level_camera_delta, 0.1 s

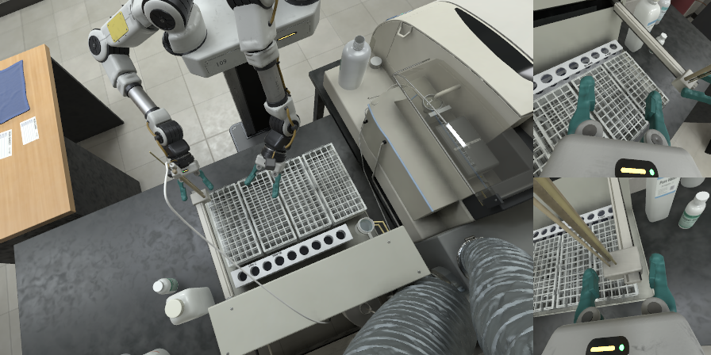R -310 847 257, 30 58 -76, -93 0 -37, 72. L -103 795 248, -38 55 -74, -89 -1 45, 72. Camera 1072, -11 94 33, 99 11 0

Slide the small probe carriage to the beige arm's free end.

R491486525502500501501 L500500500
